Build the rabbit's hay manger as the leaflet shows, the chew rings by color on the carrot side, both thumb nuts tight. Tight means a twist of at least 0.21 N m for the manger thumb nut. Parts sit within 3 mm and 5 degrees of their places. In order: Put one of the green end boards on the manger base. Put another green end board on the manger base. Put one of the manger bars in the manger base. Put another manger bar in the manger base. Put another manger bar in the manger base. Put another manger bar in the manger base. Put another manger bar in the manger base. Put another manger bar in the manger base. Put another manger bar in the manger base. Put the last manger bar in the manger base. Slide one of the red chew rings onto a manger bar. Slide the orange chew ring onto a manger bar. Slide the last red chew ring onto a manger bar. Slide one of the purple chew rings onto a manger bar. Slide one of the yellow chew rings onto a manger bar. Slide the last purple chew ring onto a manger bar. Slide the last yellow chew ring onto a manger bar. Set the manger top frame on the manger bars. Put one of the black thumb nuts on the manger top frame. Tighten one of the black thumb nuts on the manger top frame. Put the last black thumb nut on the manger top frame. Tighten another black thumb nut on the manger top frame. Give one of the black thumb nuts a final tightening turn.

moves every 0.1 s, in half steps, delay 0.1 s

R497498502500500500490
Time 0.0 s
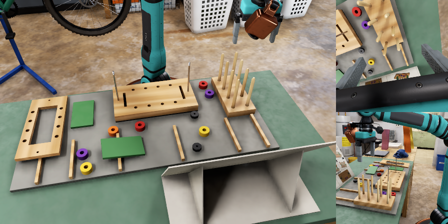C544 R567620452500600500600500504110

R485502496499494498500
R464512484497486500500
R428526466494472499500
R392542447492456499500
R363554431490444497500
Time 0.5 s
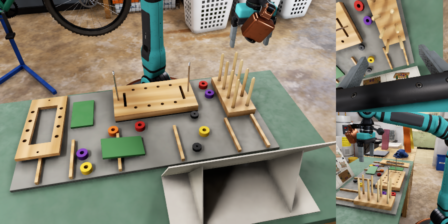C544 R563621450500600499600500510100

R346562422489436495500
R338566417488432494500
R334568418488430494500
R334568418488430494500
R334568418488430494500
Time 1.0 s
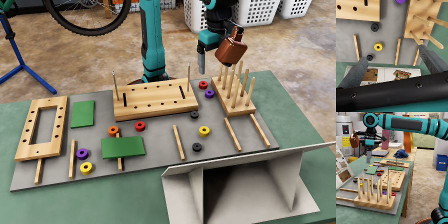C544 R533634434506600494586498552100

R334568418488430494500
R333568417489430491500
R334570418490430490500
R334570418493430490500
R334570418493430490500
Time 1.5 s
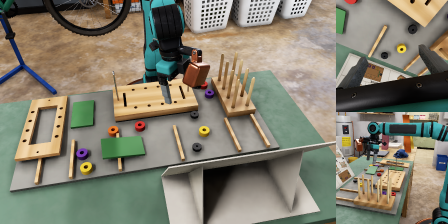C544 R503647419516598492554498584100

R333570421495430489500
R333570421495430489500
R333570421497432490500
R337568423500432490500
R341566425500434490500
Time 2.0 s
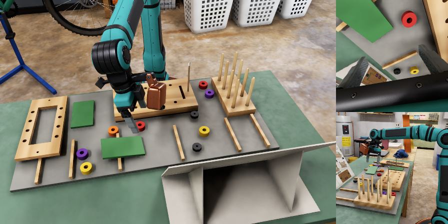C544 R472661403525597499511499599100

R361558435501442492500
R387546451501454492500
R425530468501468494500
R458516483
hold
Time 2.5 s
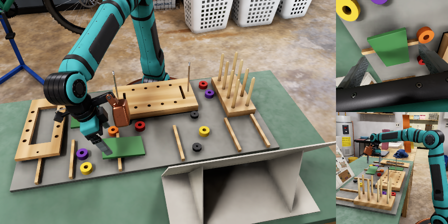C544 R449670392530595508478498597100

hold
hold
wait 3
R504496502
R504494502
hold
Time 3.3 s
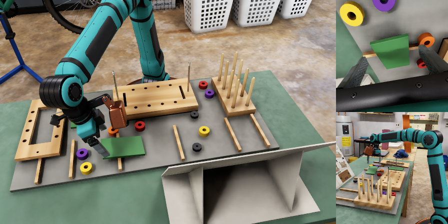C544 R447671392530595509476498597100

hold
R502496503
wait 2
R504520502
R506544501
R506558501500500503500
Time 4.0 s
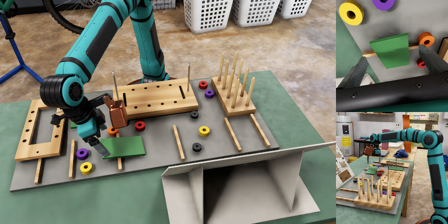C544 R448672392530595509476498597100

R506556501
R504538502
hold
R501508502
hold
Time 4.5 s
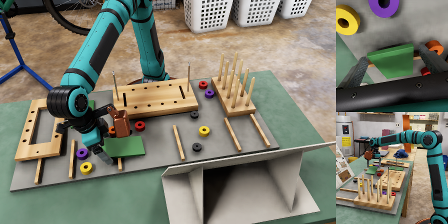C544 R448681392529595509476498597100

hold
hold
R501498502500500500460
R501496502500500500460
R501496502500500500460
R501496502500500500490
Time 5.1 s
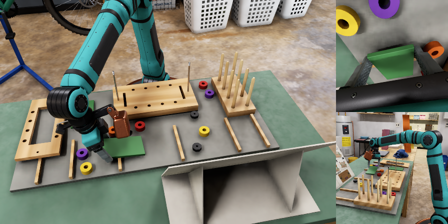C544 R448681392529595509476498597079

R502494503500500500490
R502474503500500500490
R505448506500500503500
R514412519495500514500
R526384536493500528500
R538362556489500543500
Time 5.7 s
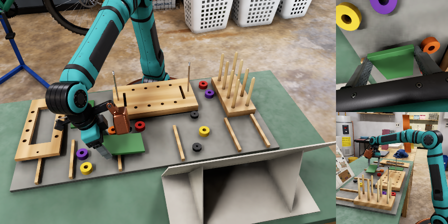C544 R449675392527596509476498597079

R547352575486502555500
R548360596482502570500
R546376615478504583500
R537404629477504591500
R528432640476504596500
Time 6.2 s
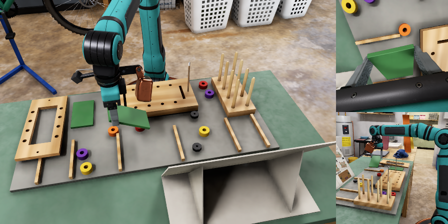C544 R456651406491600500477498597079

R514456645477504598500
R502470649479504600500
R488476647480504594500
R477478638482504587500
R472482614485502571500
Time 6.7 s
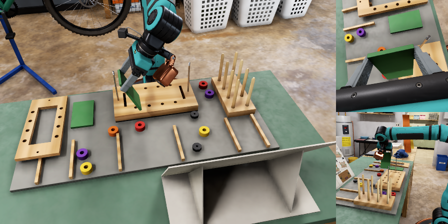C544 R459641433434574488481499598079

R475486588489502553500
R483492555494502532500
hold
hold
hold
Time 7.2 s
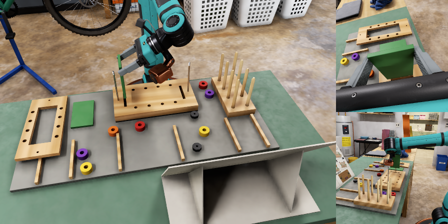C544 R455639448413547484482500598079

hold
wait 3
R497498502
hold
hold
hold
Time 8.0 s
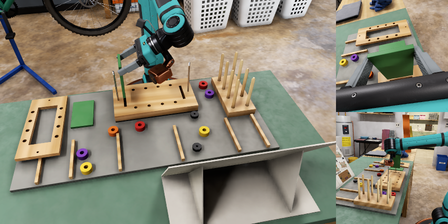C544 R455639449412546485483500598079

R500498503
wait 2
R500520503
R498540501
R498552501
R498552501
R500542503
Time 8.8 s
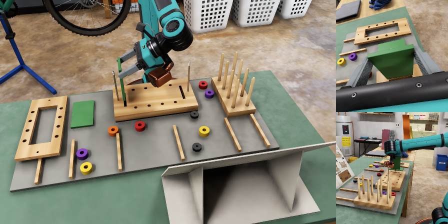C544 R454644449412546485483500599079

R500534503
R500530503
R501532502
R501536502
R498548501
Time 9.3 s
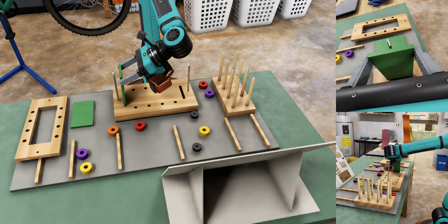C544 R454650449412545484482500598079

R496540501
hold
R500504503
hold
hold
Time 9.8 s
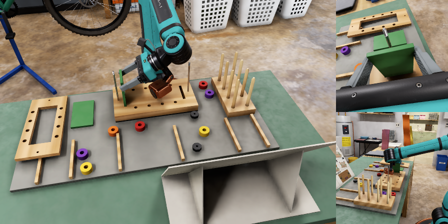C544 R454656449413546485483500599079

hold
R500498503500500500519
hold
hold
hold
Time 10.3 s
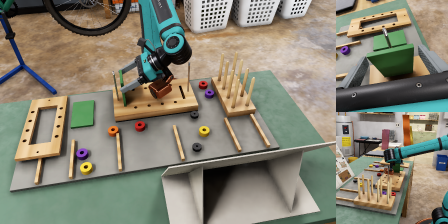C544 R454656449413546485483500598098

hold
hold
hold
hold
R501472502
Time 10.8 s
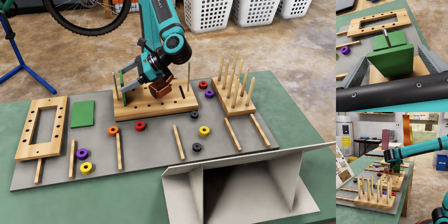C544 R454656449413546485483500598098

R500446503
R495428504501504494500
R491430504500510490503
R480456507502522479500
R469486512501534467500
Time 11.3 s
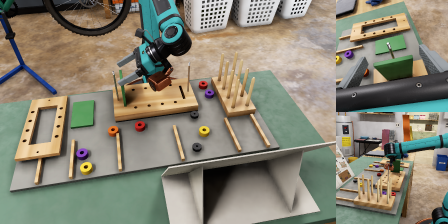C544 R454648449413548486484500599101

R455510516499550451500
R446522517497562438500
R440526519490572428500
R440526516485576425500
R439524515476578426500
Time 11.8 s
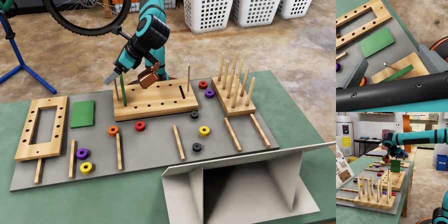C544 R445649452436575513520501598101

R440522509467578428500
R438522503461578432500
R438518500453578435500
R436518497448578442500
R434518494440578448500
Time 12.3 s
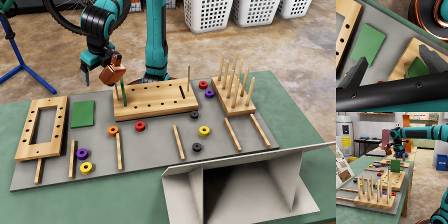C544 R433654453485598513566500575101

R430528492435578456500
R427540489432576461500
R429566490433572469500
R434588491440564479500
R451594494453548487500
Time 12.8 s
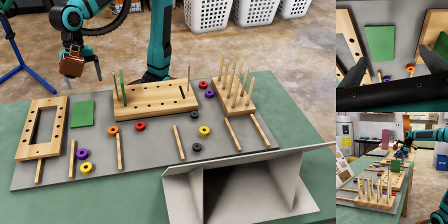C544 R420662451511595472594499534101

R467584499469532495500
R483558500
R494532502491508501500
hold
hold
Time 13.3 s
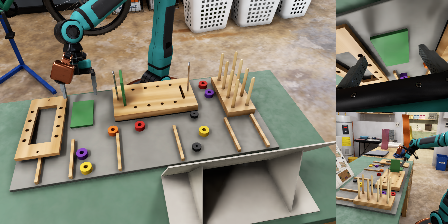C544 R414675450508589454599500516101

R501500502
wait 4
R503498500
hold
hold
hold
R501520502
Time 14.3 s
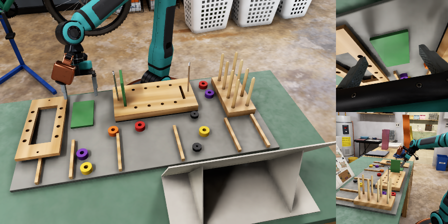C544 R415675450507588454599500516101

R500542500
R500556500
R500554500
R501538502
hold
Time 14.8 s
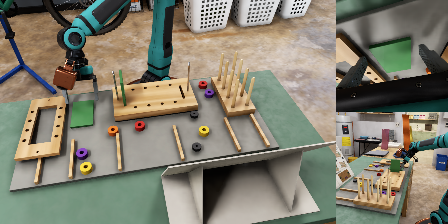C544 R414682450507588454599500516101

hold
hold
hold
hold
R500498503500498500460
R500498503500498500460
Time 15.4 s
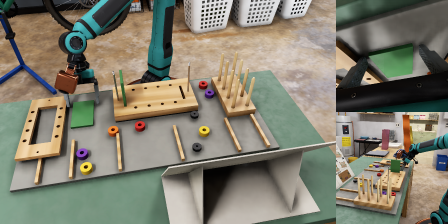C544 R415685450507588454599500516101

R500498503500500500460
R501498502500500500490
R503484500500500500490
R504462499500502500490
R514432492507510500500
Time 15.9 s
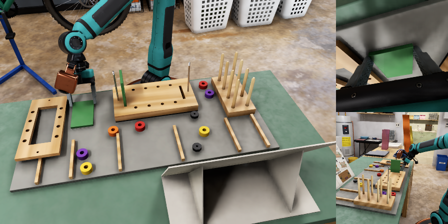C544 R415684450508588454599500516079

R534406482518522501500
R559388469530536500500
R581380458540548501500
R596376452546558499500
R607372447551566495500
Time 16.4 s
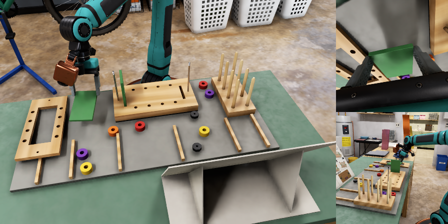C544 R423667445500595468600499498079

R619368446556570489500
R634370447560574481500
R652378454563578471500
R670396465566580462500
R688416479569578452500
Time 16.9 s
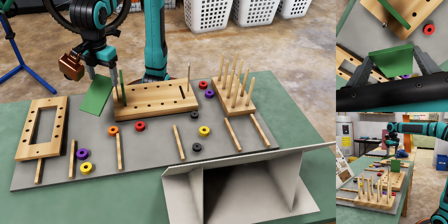C544 R444645436501600500590499457079

R701440494566576442500
R708458504563574434500
R713470510557574426500
R709478518549572422500
R693488537541568421500
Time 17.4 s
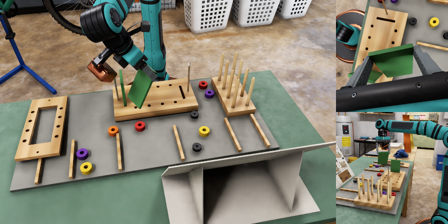C544 R485634434547583530554500416079

R665496563530562426500
R617510600522550439500
R572522623514538455500
R531528621507524472500
R509526600
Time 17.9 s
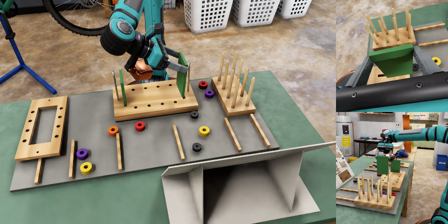C544 R510635448584551519522501402079

R498518566500506493500
hold
hold
hold
hold
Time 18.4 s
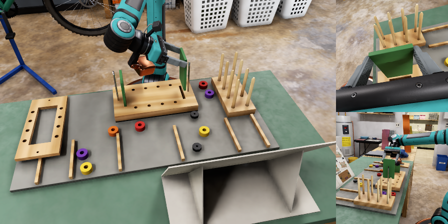C544 R511638459587546516518500402079

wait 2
R500520503
R501540504500498500500
R499552506
R499550506
R499540506
